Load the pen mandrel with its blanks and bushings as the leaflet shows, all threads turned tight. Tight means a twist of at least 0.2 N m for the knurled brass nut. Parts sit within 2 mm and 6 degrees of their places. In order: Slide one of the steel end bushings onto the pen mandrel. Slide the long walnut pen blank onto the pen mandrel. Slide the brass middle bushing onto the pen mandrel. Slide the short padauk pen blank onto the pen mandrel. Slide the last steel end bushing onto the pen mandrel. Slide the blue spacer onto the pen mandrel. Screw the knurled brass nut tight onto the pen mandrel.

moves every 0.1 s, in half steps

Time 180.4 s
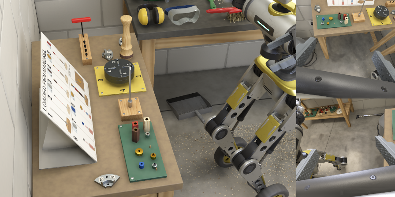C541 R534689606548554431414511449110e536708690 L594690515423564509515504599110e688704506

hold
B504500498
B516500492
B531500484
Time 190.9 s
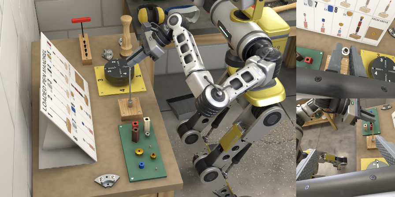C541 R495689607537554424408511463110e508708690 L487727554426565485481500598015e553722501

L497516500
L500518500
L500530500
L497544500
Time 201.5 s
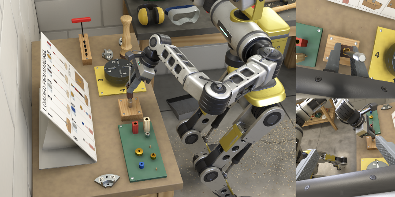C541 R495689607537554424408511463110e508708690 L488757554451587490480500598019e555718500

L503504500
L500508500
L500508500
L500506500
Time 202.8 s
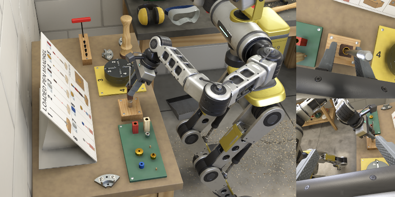C541 R495689607537554424408511463110e508708690 L489759554451587490480500598034e555719500

L542496496500498500503
L557496477
L555502449501496498500
L535508423501494498500
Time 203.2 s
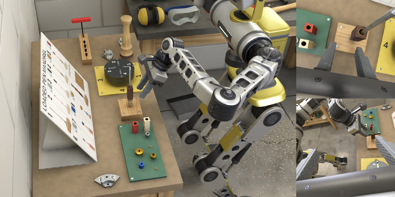C541 R495689607537554424408511463110e508708690 L499758549452587490478500598037e563719493

L519512407500492500500
L515514403500492500500
L516514405498492499500
L516512405498492499500e574502470
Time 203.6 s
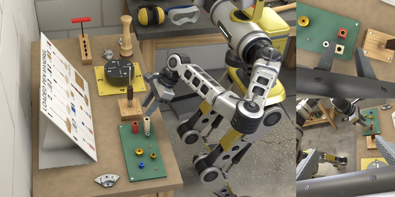C541 R495689607537554424408511463110e508708690 L504761528453587487473500596037e580722484

L515512403500492500500e572500476
L515514403500492500500
L516514405500492500500
L515512409500492500500
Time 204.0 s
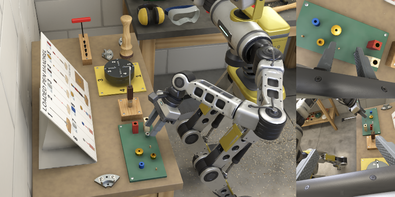C541 R495689607537554424408511463110e508708690 L507764507453587484467500594037e595723479

L513510425500494500497
L509506448500496500500
L506504471
L502502488498498499500
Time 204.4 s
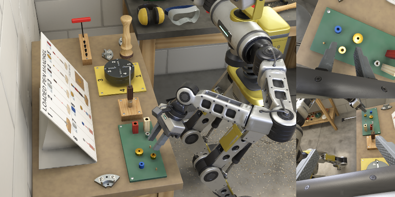C541 R495689607537554424408511463110e508708690 L509766494454587483464499593034e602723479

hold
hold
hold
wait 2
L499518502
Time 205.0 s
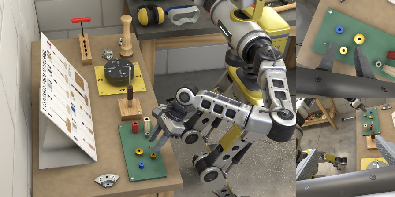C541 R495689607537554424408511463110e508708690 L509766494455587482463500593034e602723479

L499538502
L499552502
L499554502
L500544500
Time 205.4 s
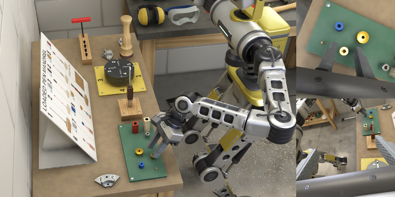C541 R495689607537554424408511463110e508708690 L509776494455587482463500593034e602726479

L502530501
L502516501
hold
hold
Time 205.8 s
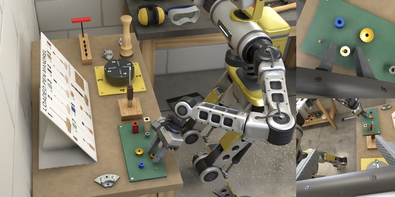C541 R495689607537554424408511463110e508708690 L509780494455587482463500593034e602727479

L500498500500500500466
hold
hold
hold
L500498500
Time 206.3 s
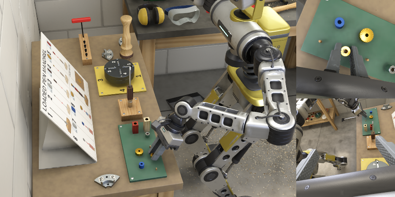C541 R495689607537554424408511463110e508708690 L509780494455587482463500593017e602727479

L500484500
L500466500
L500444500
L497428503e497478497
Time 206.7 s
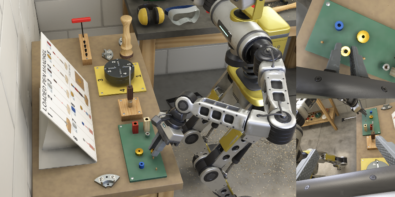C541 R495689607537554424408511463110e508708690 L509773494454587482464500593017e602725479

L493418518500502500500e482476500
L487416538500504500500e468476505
L479424558500506500500e452476508
L474436572500506500500
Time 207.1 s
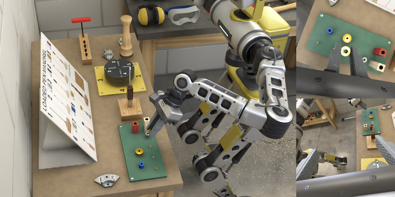C541 R495689607537554424408511463110e508708690 L506755502454587483466500594017e595720479

L473444577501506498500
L472444578500508500500
L472444578500508500500
L472444578500508500500
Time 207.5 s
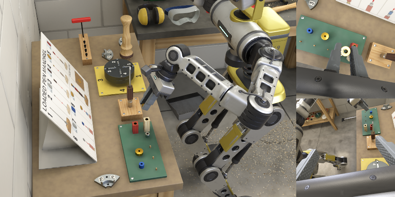C541 R495689607537554424408511463110e508708690 L500742519454587486471500596017e580714484

L472442578502506501500
L472444578502506501500
L471448580500508500500e442458545
L472454578500508500500
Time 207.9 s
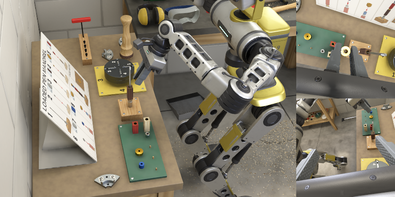C541 R495689607537554424408511463110e508708690 L494730537453587489476500597017e566706493

L475470575500506500500
L477486566
L481498552502502501500
L487502538
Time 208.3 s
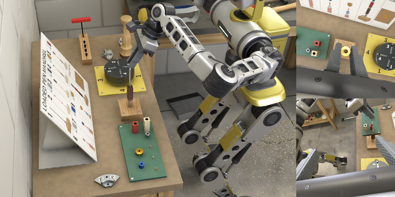C541 R495689607537554424408511463110e508708690 L489726551453587490479500598017e556702503

L493502521500502500500
hold
hold
hold
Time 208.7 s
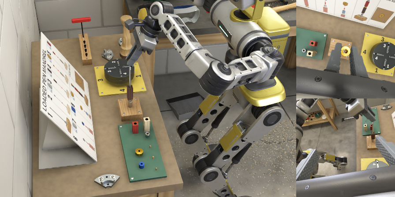C541 R495689607537554424408511463110e508708690 L488726554453587491480500598017e555702504

hold
L500506500
L500514500
L500516500
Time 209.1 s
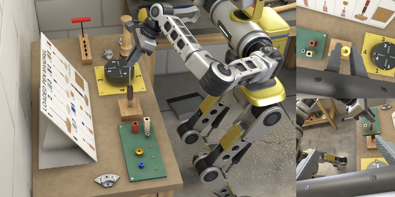C541 R495689607537554424408511463110e508708690 L488728554452587491480500598017e555702504

L500518500
L500528500
L500540500
L500550500
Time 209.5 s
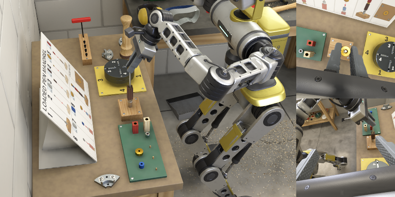C541 R495689607537554424408511463110e508708690 L488735554452587490480500598017e555705503

L500558500
L500560500
L500556500
L500544500
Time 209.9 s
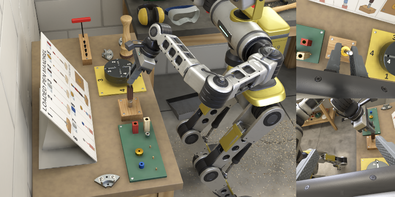C541 R495689607537554424408511463110e508708690 L488747554452587491480500598017e555712501

L500528500
L500512500
hold
hold
L500502500
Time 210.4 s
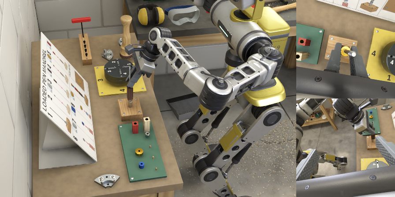C541 R495689607537554424408511463110e508708690 L488750554452587491480500598017e555714501

hold
L501506498
L501506498
L500508500
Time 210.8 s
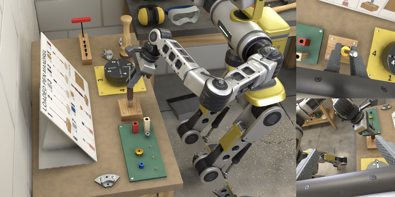C541 R495689607537554424408511463110e508708690 L488751554452587491480500598017e555714500

L500508500
hold
hold
L500502500500500500516
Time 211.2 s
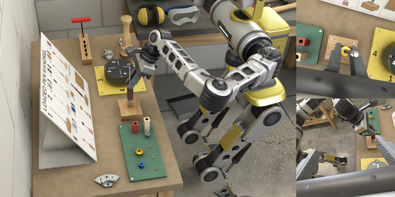C541 R495689607537554424408511463110e508708690 L488752554452587490480500598017e555715500

hold
hold
hold
L510498503
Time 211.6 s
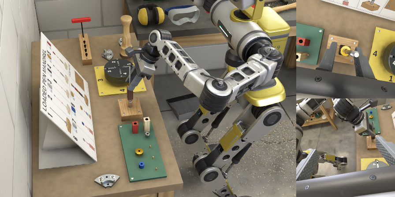C541 R495689607537554424408511463110e508708690 L488753554452587490480500598033e555715500

L529496506
L545498493500500500503
L557506469500502500500
L547520440e563510448
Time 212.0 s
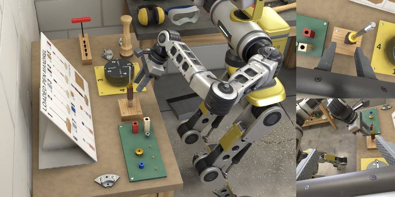C541 R495689607537554424408511463110e508708690 L497753551452587491481500598036e561715495

L518534419500502500500e572516447
L490544411500502500500
L472548415500504500500
L470540429
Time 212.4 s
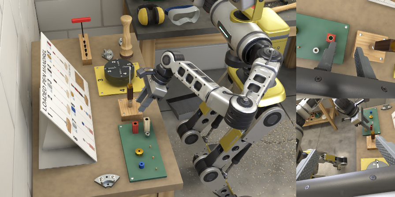C541 R495689607537554424408511463110e508708690 L498760535452587492482500598036e574720486

L478530448
L486516470
L493506489
hold
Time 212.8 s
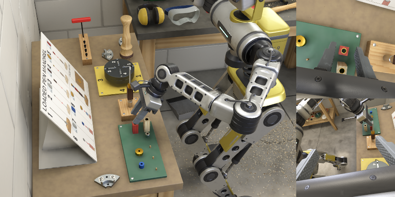C541 R495689607537554424408511463110e508708690 L493766525452587492483500599036e576723485

hold
hold
L500500500
L500508500
L500522500
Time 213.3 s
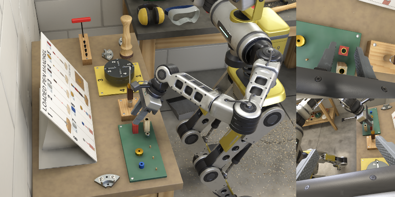C541 R495689607537554424408511463110e508708690 L493767526452587492483500599036e576723485

L500534500
L500542500500498500500
L500540500
L500530500
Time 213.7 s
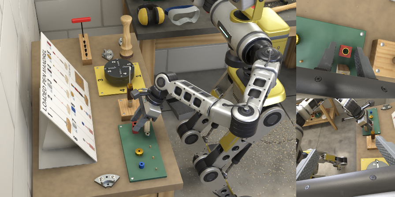C541 R495689607537554424408511463110e508708690 L493775526452587491482500598036e576726485

L500518500
L500508500
hold
hold
L500500500500500500464
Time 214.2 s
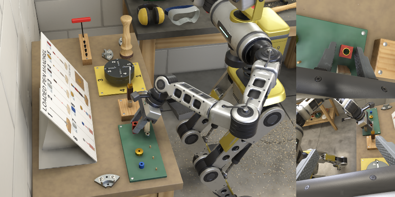C541 R495689607537554424408511463110e508708690 L493777526452587492482500598036e576727485

hold
hold
hold
L500490500
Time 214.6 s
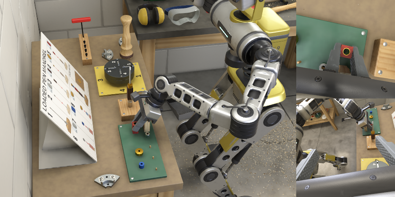C541 R495689607537554424408511463110e508708690 L493777526452587492482500598019e576727485

L500476500
L500456500
L502436501e498470499
L501420506e496464502
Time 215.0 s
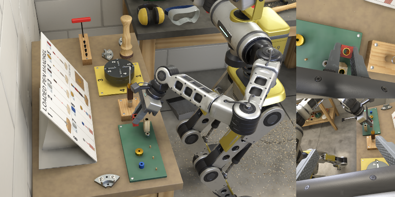C541 R495689607537554424408511463110e508708690 L493766526452587492482500598019e576723485

L497410513e485458509
L494408523
L493408533
L494410539500498500500
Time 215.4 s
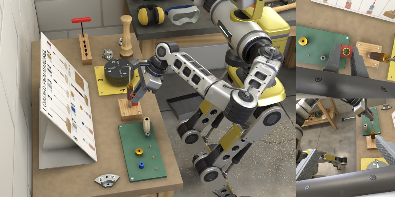C541 R495689607537554424408511463110e508708690 L492745532452587491482500598019e572715488

L491412542
L492414545500498500500
L491418549
L490436554
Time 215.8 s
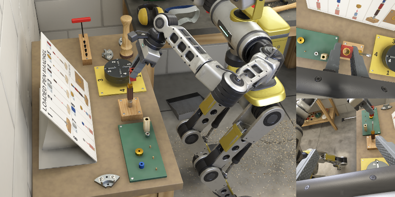C541 R495689607537554424408511463110e508708690 L490727542452587491481500598019e563705495

L487460560500498500500
L488482555
L492496545
L494502529
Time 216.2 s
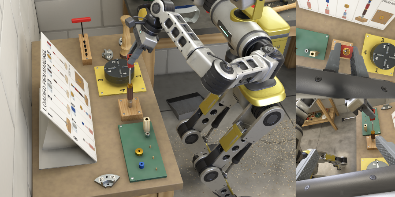C541 R495689607537554424408511463110e508708690 L488723552452587490480500598019e556700504

L497502513
hold
hold
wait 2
L501506498
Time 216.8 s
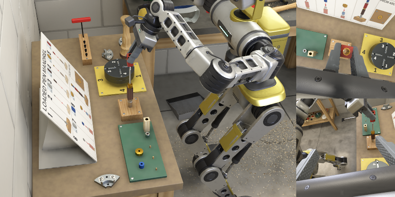C541 R495689607537554424408511463110e508708690 L488724554452587491480500598019e555700505

L501514498
L500518500
L500520500
L500532500
